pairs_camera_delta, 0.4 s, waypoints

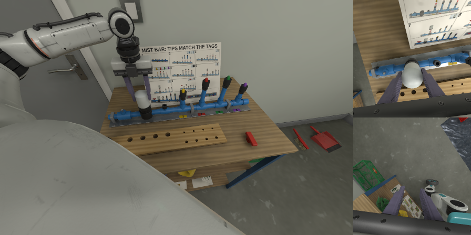R 458 240 155, 0 65 76, -61 60 -52, 45. L -152 -89 518, 0 66 76, 99 -9 8, 54. Base. Head 33 49. Camera 467, 0 -66 -75

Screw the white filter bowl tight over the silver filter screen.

R: position x=+0 y=+0 z=+0 rotation rx=-0.4 ry=-0.5 rz=+0.0 | L: position x=+0 y=+4 z=+5 rotation rx=+0.0 ry=+0.4 rz=+0.3 grip=-10 | base forward=+0 left=+0 turn_left=+0.0 | head pan=-0.1 tilt=+0.0
